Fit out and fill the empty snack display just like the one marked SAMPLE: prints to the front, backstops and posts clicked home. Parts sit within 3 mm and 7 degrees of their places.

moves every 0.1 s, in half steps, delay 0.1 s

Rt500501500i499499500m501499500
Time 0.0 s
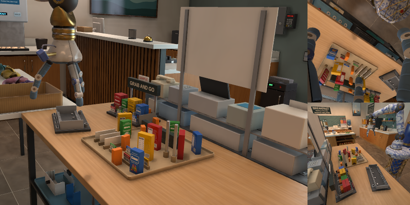C514 R440549463500600499435501576142t500418647i571541647m429541647e362470470

Ri496498501m504498501
Rt500520506i483490505m517490505
Rt500525507i483490505m517490505
Rt500525506i483490504m517490504
Rt500526503i483490502m517490502
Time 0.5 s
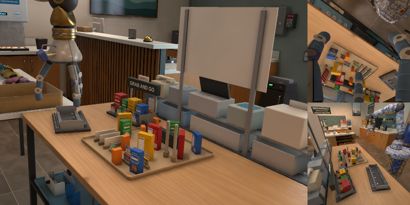C514 R440549463500600499435501576112t500438653i556532651m444532651e362470470

Rt500521501i483490501m517490501
Rt500516500i483490500m517490500
Rt500510498i483490498m517490498
Rt500509497i484491497m516491497
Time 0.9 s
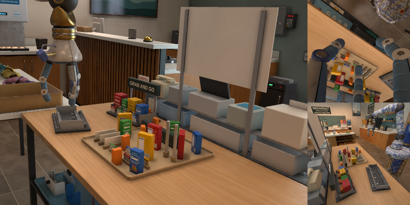C514 R440549463500600499435501576066t500462654i537521652m463521652e362470470

Rt500509497i487493497m513493497
Rt500510495i490494496m510494496
Rt500509495i493496497m507496497
Rt500507496
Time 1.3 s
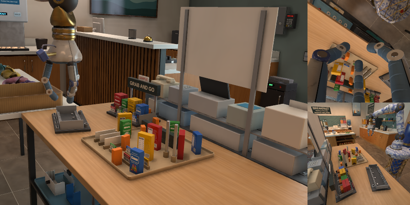C514 R440549463500600499435501576034t500474650i521512648m479512648e362470470

Rt500503498i498499499m502499499 B503499499
B510497496
B520494492
B529490488
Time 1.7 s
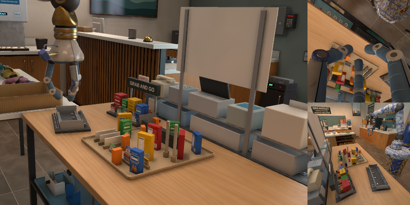C514 R443549463501600499435501576026t500479647i518511647m482511647e363470470

B536488486
B540487484
B542486483
B540486484
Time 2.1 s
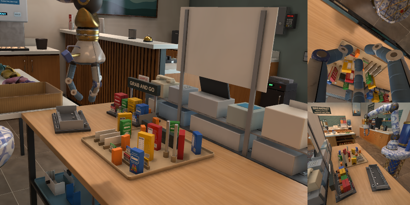C514 R458549464500600499439501579026t500479647i518511647m482510647e378470474

B536488486
B529491488
B521493492
hold
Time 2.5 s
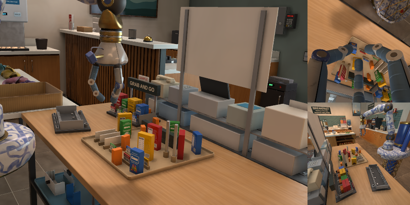C514 R471549464500600499441501581026t500479647i518511647m482510647e393470478

hold
hold
hold
hold
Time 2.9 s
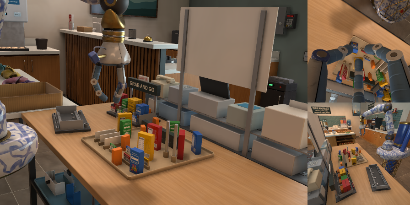C514 R473549464500600499442501581026t500479647i518511647m482510647e395470478

hold
R508482510
R523470523500498500500
R546474549
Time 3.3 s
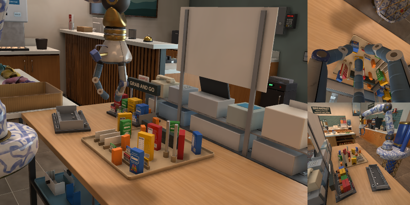C514 R474547465500600499442501581026t500479647i518511647m482511647e395470479

R568488574500496500500
R582498588500494500500
R586502593
R586504593502496501500
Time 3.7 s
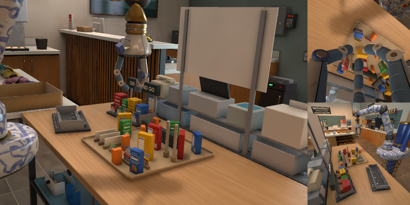C514 R486544478500600499440501580026t500479647i518511647m482511647e406474480

R585510592503494499500
R584524590501494498500
R583538584
R578560573501496498500
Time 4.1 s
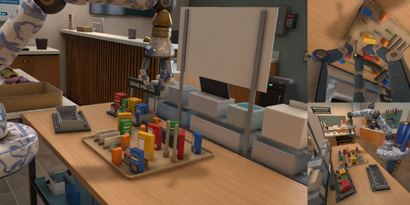C514 R506547500499600499437500577026t500479647i518511647m482511647e425486486

R570580560
R555596543
R541600528
R527584514
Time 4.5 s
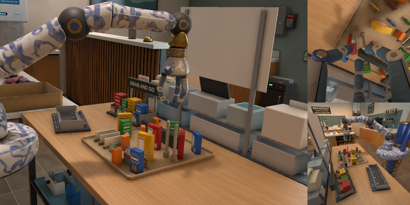C514 R520564511499600500436499576026t500479647i518511647m482511647e441503494

R514560505499498497500
R504530498
hold
R501500498
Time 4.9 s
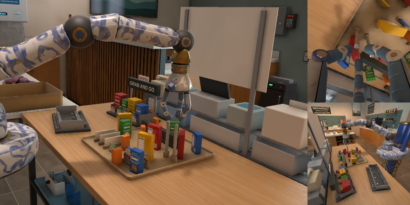C514 R522575512500600500435500576026t500479647i518511647m482511647e444509495

hold
R500502500
R501514496
R503528492500502500500
R505536493
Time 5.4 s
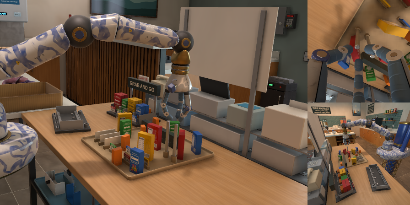C514 R523576512500600500435500576026t500479647i518511647m482511647e444509495

R501536498
R500526500
R500518500
R500510500
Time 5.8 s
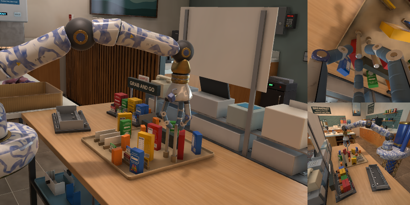C514 R523583511500600500435500576026t500479647i518511647m482511647e445511494

hold
hold
Rt500503500i497498500m503498500
Rt500505500i495497500m505497500
Rt500505500
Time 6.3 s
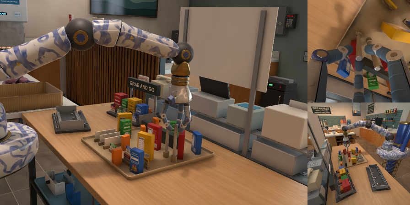C514 R523584511500600500435500576025t500479647i518510647m482510647e445511494

Rt500505500i495497500m505497500
Rt500505500i495497500m505497500
Rt500505500i495497500m505497500
Rt500505500i495497499m505497499
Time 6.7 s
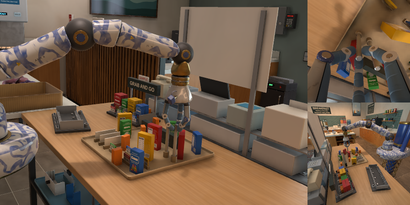C514 R523584511500600500435500576012t500486647i512507647m488507647e445511494

Rt500504498i493496496m507496496
Rt500514492i481489487m519489487
Rt500522485i471483476m529484476
Rt500525483i469482473m531482473
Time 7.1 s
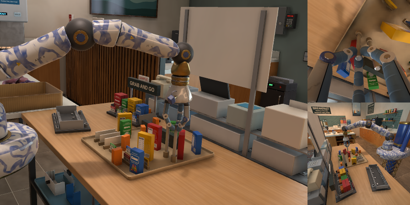C514 R523584511500600500435500576007t500488647i510505647m490505647e445511494

Rt500524484
Rm530483475
Rt500523485
hold
R498494499
R498470499
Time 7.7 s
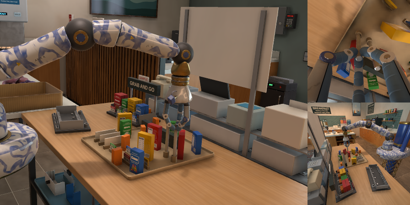C514 R523584511500600500435500576005t500490646i510505646m491505646e445511494

R497440501
R488406504
R477386506500498500500
R458380515502496501500
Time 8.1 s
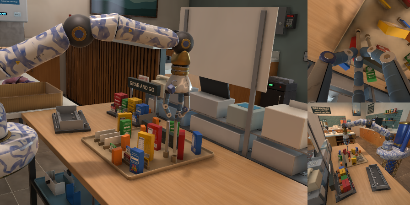C514 R522573512500600500436500576005t500490646i510505646m491505646e443507494

R444386529502494501500
R423416551500490500500
R408446570499488502500
R397474582501486503500
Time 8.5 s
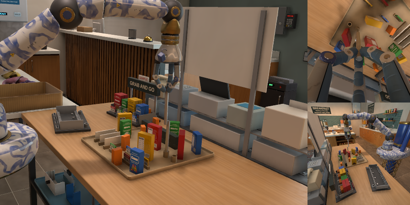C514 R513552516501600500433500574005t500490646i510505646m491505646e433494495

R395490585501486503500
R394498587501486503500
R395498588501486503500
R395500588501486503500
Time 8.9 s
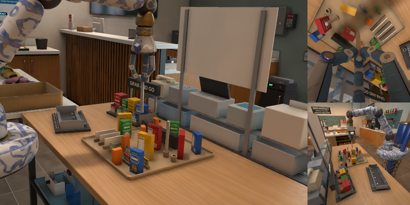C514 R489547535501600500425500566005t500490646i510505646m491505646e417481498

R397500587502484501500
R397502587502484501500
R397504587501486503500
R395512588501486503500
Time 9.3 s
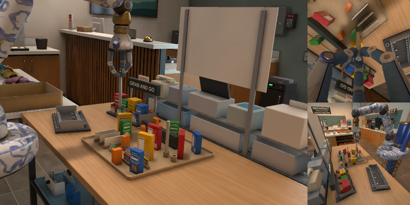C514 R467548554501600500418500557005t500490646i510505646m491505646e406476502

R395520585501486503500
R399528583502486501500
R403540581502486501500
R415564570502488501500
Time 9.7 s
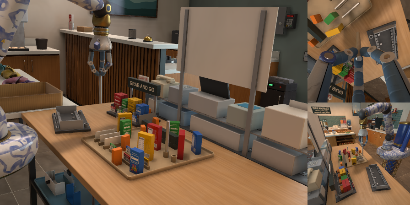C514 R445552572500600500413500549005t500490646i510505646m491505646e400475507

R433582556500490500500
R461578532
R485560511502498501500
R498534499
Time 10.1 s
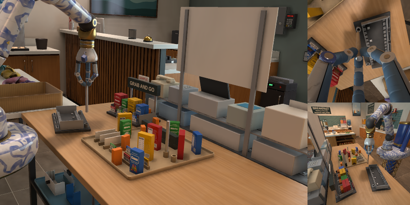C514 R431565584500600500409500542005t500490646i510505646m491505646e401477514

hold
hold
hold
R500500500m530484475
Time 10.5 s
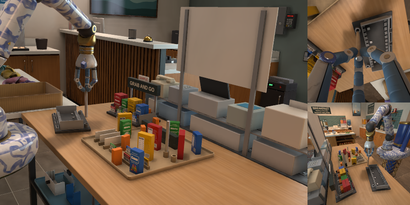C514 R431571584499600501409499542005t500490646i510505646m491505646e402478515

hold
R502504501499500502500
R504508505
R502510504497500501500
R502510501
